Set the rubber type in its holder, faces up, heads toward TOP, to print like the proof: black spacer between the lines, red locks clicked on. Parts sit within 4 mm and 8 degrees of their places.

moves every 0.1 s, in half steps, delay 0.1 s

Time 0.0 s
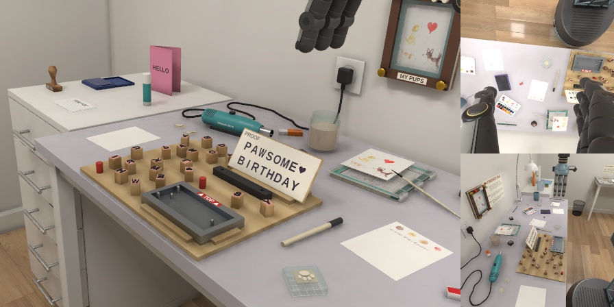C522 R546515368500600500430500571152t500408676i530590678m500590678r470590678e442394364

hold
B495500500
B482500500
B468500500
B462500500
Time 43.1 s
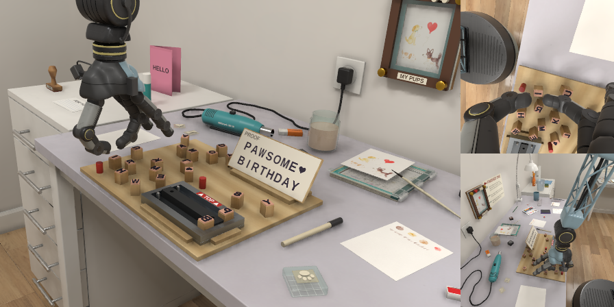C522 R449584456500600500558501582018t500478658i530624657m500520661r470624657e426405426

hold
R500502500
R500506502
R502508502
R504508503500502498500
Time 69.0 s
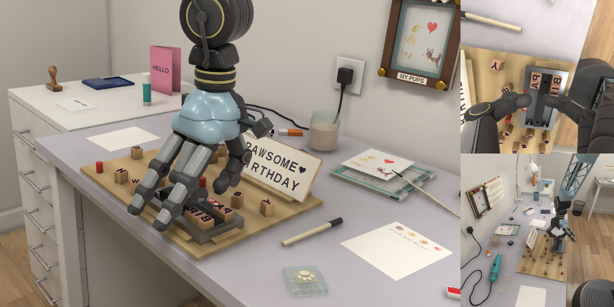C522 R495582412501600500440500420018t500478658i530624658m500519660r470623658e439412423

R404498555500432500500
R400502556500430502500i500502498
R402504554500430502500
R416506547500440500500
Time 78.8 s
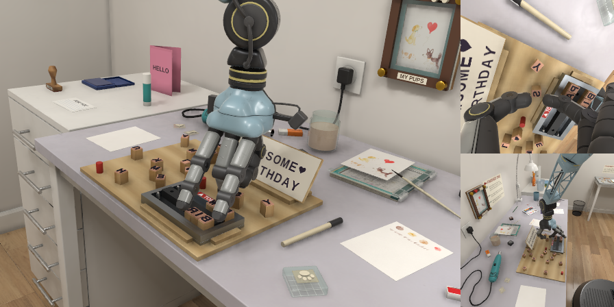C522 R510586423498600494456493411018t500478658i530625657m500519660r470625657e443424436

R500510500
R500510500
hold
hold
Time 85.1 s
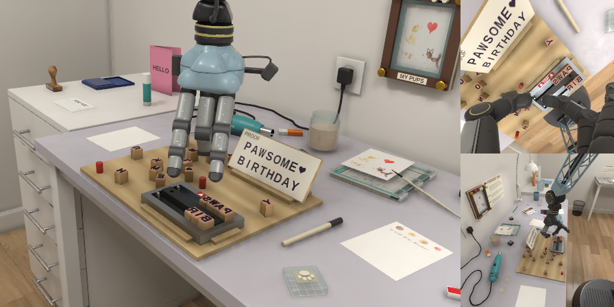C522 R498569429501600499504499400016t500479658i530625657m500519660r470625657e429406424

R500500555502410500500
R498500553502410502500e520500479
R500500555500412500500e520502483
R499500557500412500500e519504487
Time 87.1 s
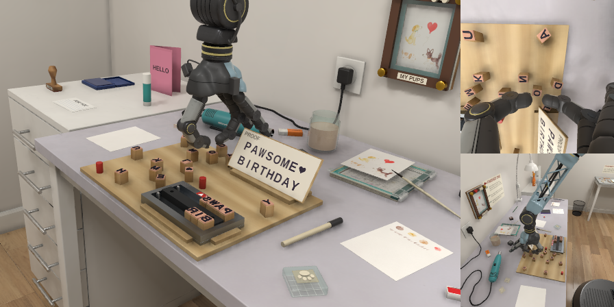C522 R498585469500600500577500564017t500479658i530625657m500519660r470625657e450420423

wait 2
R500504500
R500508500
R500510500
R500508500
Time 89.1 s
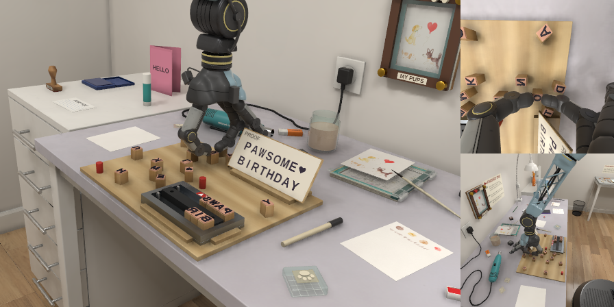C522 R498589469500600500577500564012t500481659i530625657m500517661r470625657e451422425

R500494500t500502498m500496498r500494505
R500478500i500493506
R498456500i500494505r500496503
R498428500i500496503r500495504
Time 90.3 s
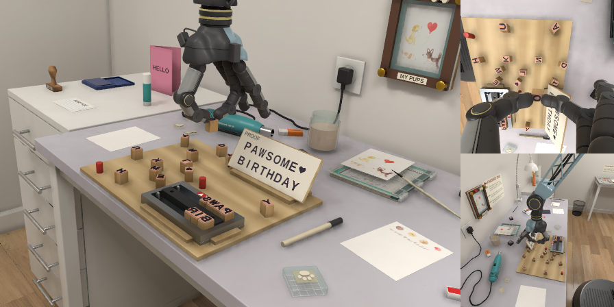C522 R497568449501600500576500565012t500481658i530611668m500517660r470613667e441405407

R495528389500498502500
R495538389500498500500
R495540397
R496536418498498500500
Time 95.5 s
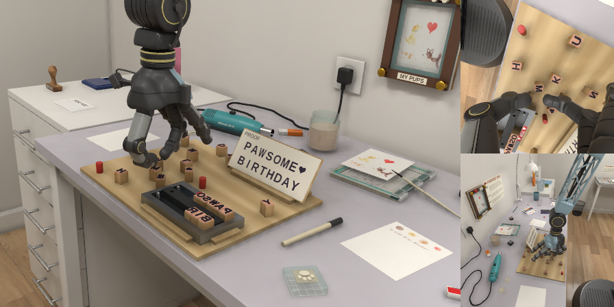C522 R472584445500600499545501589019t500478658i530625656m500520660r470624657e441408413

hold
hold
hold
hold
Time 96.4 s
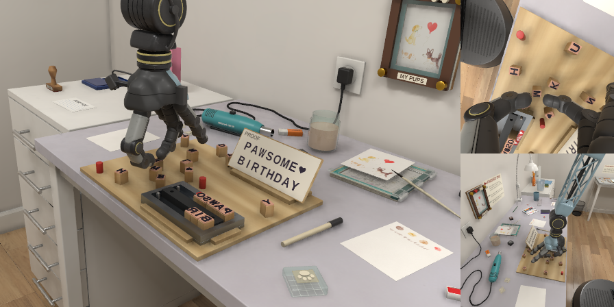C522 R472585446500600500545500589019t500478658i530625656m500520660r470624657e442408413

R500510498498500502500
R500510500
R500510502500500500500
R500510500
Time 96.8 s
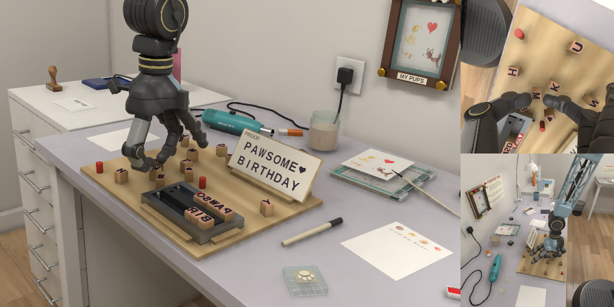C522 R472588446500600499545501589019t500478658i530625657m500520660r470624657e443410415

R500508498
R500504500
hold
hold
Rt500501500m500499500
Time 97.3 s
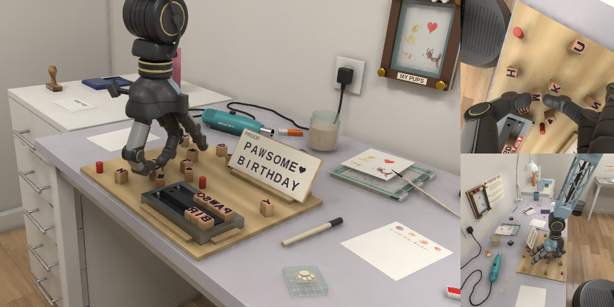C522 R472589445500600499545501589018t500478658i530625657m500520660r470624657e444411415

Rt500505500m500495500
hold
Rt500505500m500494500
Rt500500499m500499499
Rt500501498i500496504m500496498r500496503
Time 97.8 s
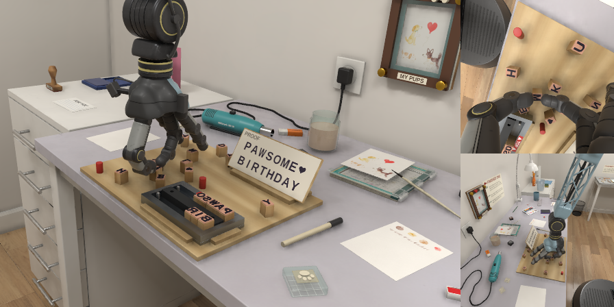C522 R472589445500600499545501589012t500481659i530625657m500516661r470624657e444411415

Ri500493506r500494505
R500488500t500502498i500493506r500494505
R500470498i500495504r500495504
R509454487500504500500i500495504r500494505
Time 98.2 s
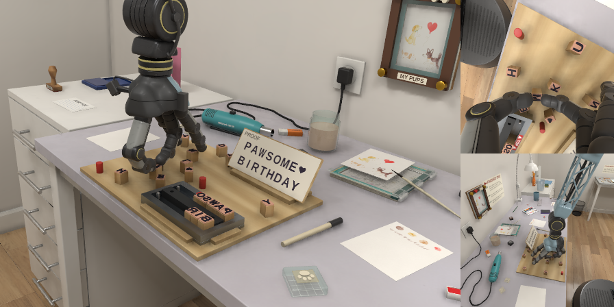C522 R472586445500600499545501589012t500480658i530618663m500516660r470618662e442409414

R521448476500510500500i500495503r500494505
R539462457500520500500
R553484437500528500500i500497502r500496502
R563500429500532500500i500497502r500499501
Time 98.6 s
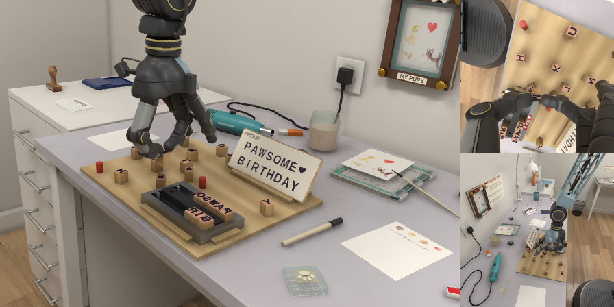C522 R479578436500600500557500582012t500480658i530613666m500516661r470612667e441404404

R565504425500534500500r500499500
R553506435500528500500
R540508451500520500500
R526506472498512500500
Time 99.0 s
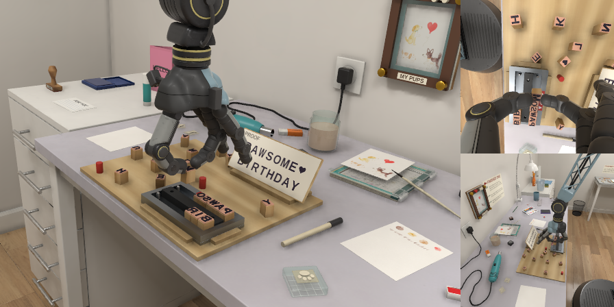C522 R491579422499600500573500569012t500480658i530610668m500516661r470610668e447406397

R511504488498506500500
hold
hold
hold
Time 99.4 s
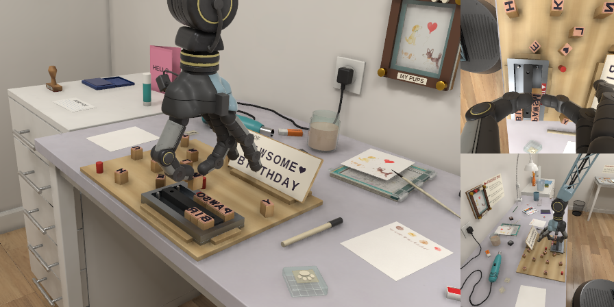C522 R492580421500600499574501567012t500480658i530610668m500516661r470610667e447406397

hold
hold
R500502502
R500506502
R502510502500500498500
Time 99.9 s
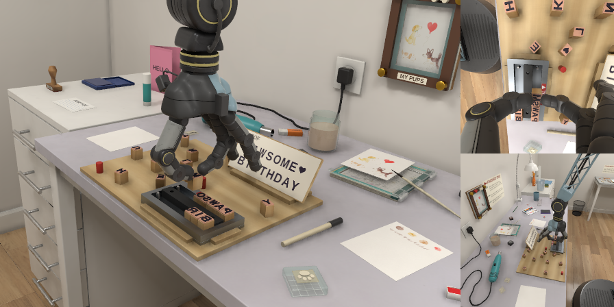C522 R492581421500600499574501567012t500480658i530610668m500516661r470610667e448407397

R502510502
R500510502
R500510500
R500510500
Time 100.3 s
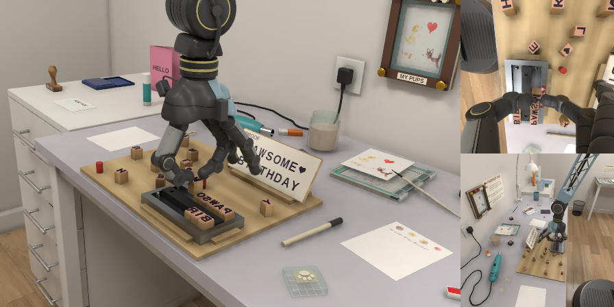C522 R492583421500600499574500567012t500480658i530610668m500516661r470610667e449408399

R498508500
R498506500
R498504498
R499506496
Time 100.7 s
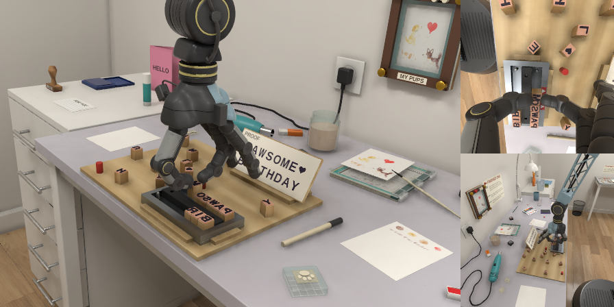C522 R492584421500600499574500567012t500480658i530610668m500516661r470610667e450409399

R501508496
R502510498
R502510498
R502508498
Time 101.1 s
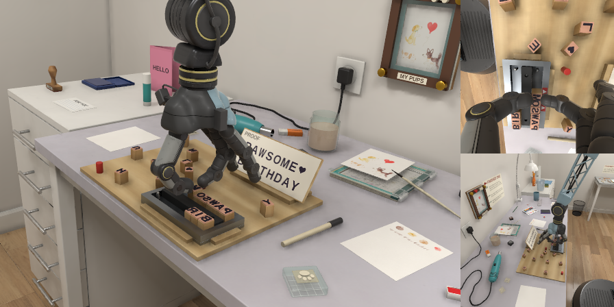C522 R492586421500600499574500567012t500480658i530610668m500516661r470610667e451410400

R500506500
R500506500
hold
hold
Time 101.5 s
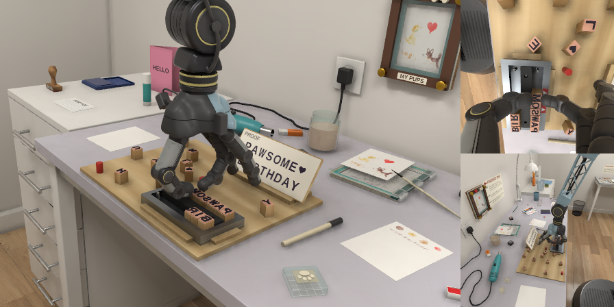C522 R493587420500600499574500567012t500480658i530610668m500516660r470610667e452411400

Rt500502499
Rt500501500m500498499
Rt500499500m500501500
hold
Rt500499500
Rt500498500m500502500
Rt500498500m500503500
Ri500505497r500505497
Ri500509493r500509493
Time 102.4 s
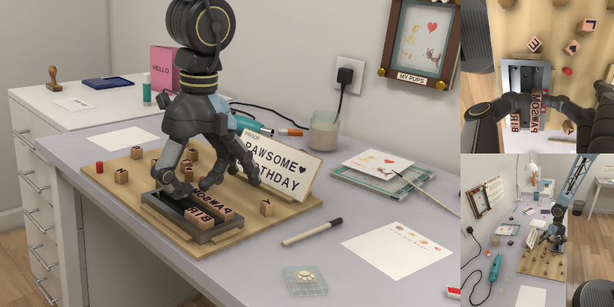C522 R493587420500600499574500567017t500478658i530611668m500519660r470611667e452411400

R495490503500496500500i500510492r500510492
R490474508500488500500i500508493r500508493
R478472520500468500500t500501500i500506496r500505496
R461484535500446500500
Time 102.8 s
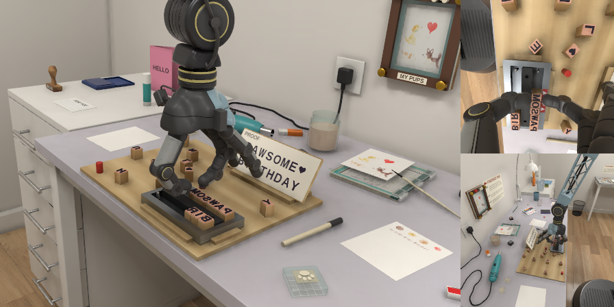C522 R491584422501600499570500572019t500478658i530622659m500519660r470621659e449408399

R448496549500430502500i500502499
R440502556500420502500r500502499
R448506547500428500500
R461508535500446500500
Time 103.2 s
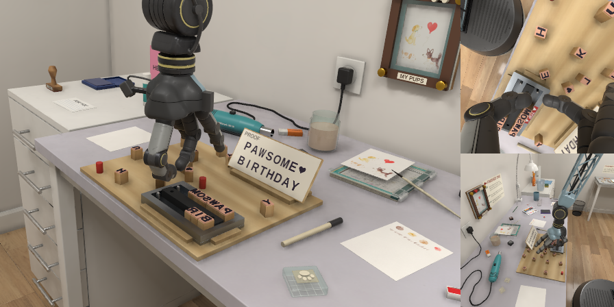C522 R480583432500600499523501597018t500479658i530625657m500519660r470625656e446407402

R475506522500468500500e506504501
R490504508502488500500e507504495
R498502502502498502500e505502495
Re503502496
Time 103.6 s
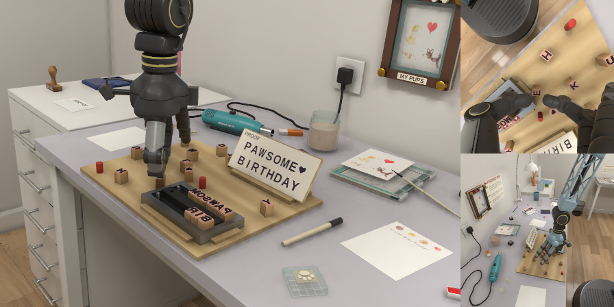C522 R475585436500600500502500600018t500479658i530624658m500519660r470625657e447408403

R500500500500500500500
hold
hold
hold
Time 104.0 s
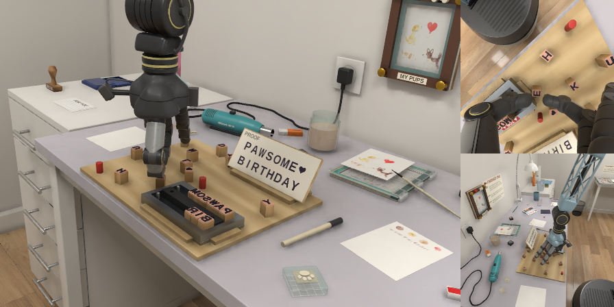C522 R475585436500600500502500600018t500479658i530624658m500519660r470625657e447408403

hold
R500504500
R500508500
R500508498
R500508498
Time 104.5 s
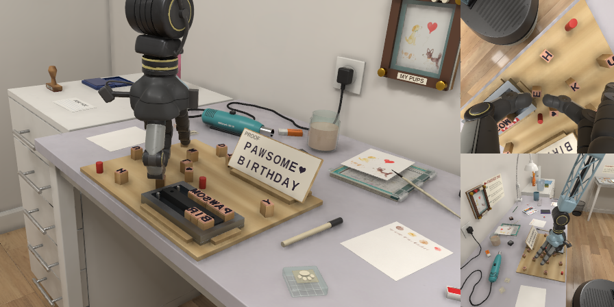C522 R475586436500600500502500600018t500479658i530624658m500519660r470625657e448409403

R500510500
R500510500498498500500
R500510500
R500508500500500500500
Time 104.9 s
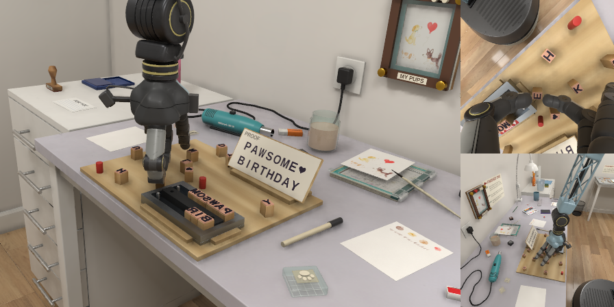C522 R475588436500600499501501600018t500479658i530624658m500519660r470625657e449410405

hold
hold
hold
Rt500502500m500497500
Rt500505500m500495500
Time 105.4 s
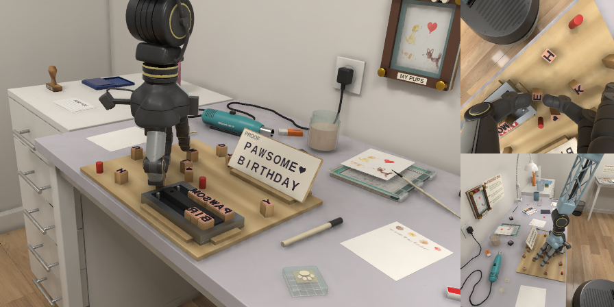C522 R475589436500600499502501600017t500479658i530624658m500519660r470625657e449411405

Rm500495500
Rt500504500m500495500
Rt500500499m500497498r500499501
R500502500i500497502m500496497r500496503
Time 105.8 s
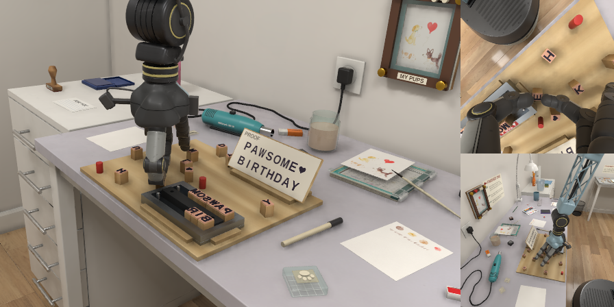C522 R475588436500600499502501600012t500481659i530624658m500517661r470625657e449410405

R500498500i500495504r500494505
R500480500t500501499i500496504m500497498r500495505
R502460498500504500500t500502499i500499501r500492506
R510450492500516500500r500495504
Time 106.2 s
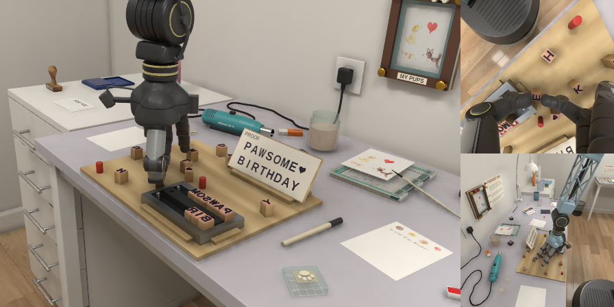C522 R476584436500600499503501600012t500480658i530617664m500516660r470618663e447408403

R520454481500532500500r500499501
R532474474500552500500
R539492465500566500500
R544504464500572500500
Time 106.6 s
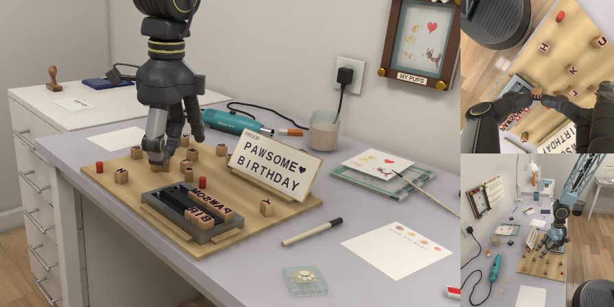C522 R481578432500600499532501595012t500480658i530617663m500516660r470616665e443404398

R541506465500568500500
R534506472500554500500
R524508480500538500500
R512506490500520500500
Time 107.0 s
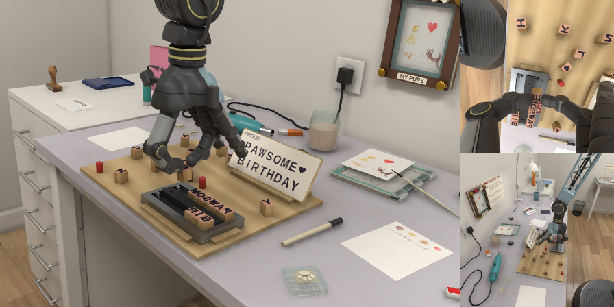C522 R489579425500600499571501571012t500480658i530617663m500516660r470617664e446406398

hold
R500500500500500498500
hold
hold
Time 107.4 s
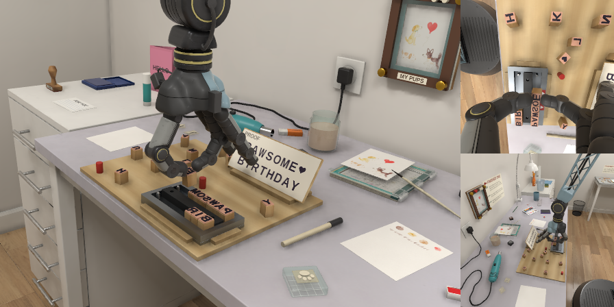C522 R490580424500600500574500567012t500480658i530617663m500516660r470617664e446406399

hold
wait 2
R498504498
R498510498
R498512500
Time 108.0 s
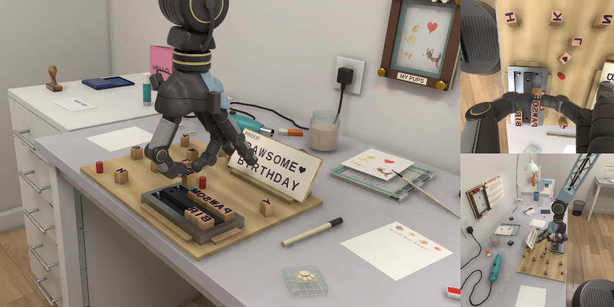C522 R489581424500600500574500567012t500480658i530617663m500516660r470617664e446406399

R500510500
R500510500
R500510500
R500508500
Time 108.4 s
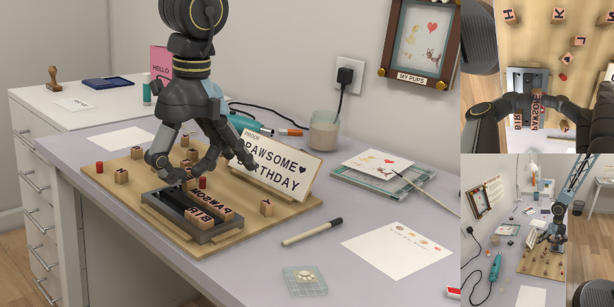C522 R489583424500600500574500567012t500480658i530617663m500516660r470617664e448408400

R498506500
R498504498
R498506498
R500508498t500503498i500499500m500498500
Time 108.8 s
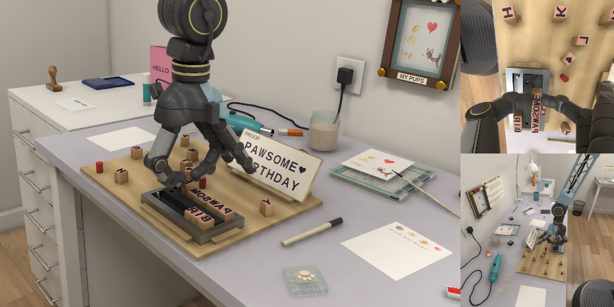C522 R489584423500600500574500567012t500480658i530617663m500516660r470617664e449409400

R500510498
R503510496
R503510496i500495503
R502508498
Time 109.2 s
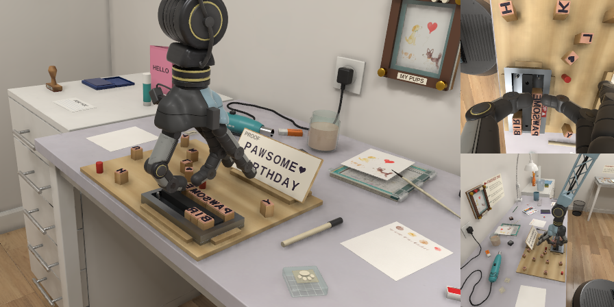C522 R489587423500600500574500567012t500481657i530615665m500516661r470617664e451410401

R500504500
R500502500
hold
R500500500
hold
Rt500502500i500499501m500496498
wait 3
